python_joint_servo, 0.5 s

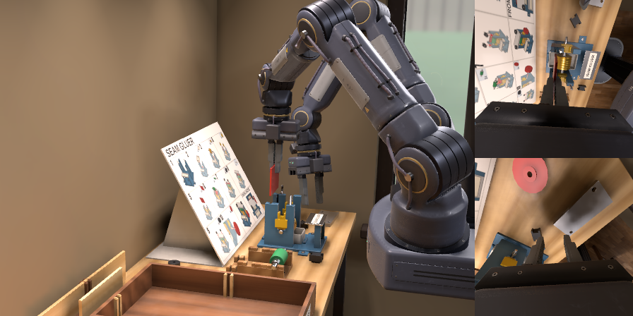R joints 10 31 -14 116 -10 37 36, 351 -295 72, -14 16 -98, -75 -66 0, 36. L joints -37 54 12 79 -26 66 -30, 423 -129 194, 0 1 -100, -100 0 0, 3. Torso joints 531. Base. Camera 105 1397 552, 26 -94 -21, -96 -27 2
right.servo_j([0.167, 0.535, -0.245, 2.030, -0.171, 0.654, 0.626])
right.gripper.move(0.036)
left.servo_j([-0.648, 0.934, 0.202, 1.376, -0.456, 1.150, -0.529])
left.gripper.move(0.003)
torso.move(0.531)
base.move(0.000, 0.000, 0.000)

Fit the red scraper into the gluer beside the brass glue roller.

left.servo_j([-0.651, 0.952, 0.201, 1.374, -0.459, 1.131, -0.522])
left.gripper.move(0.000)
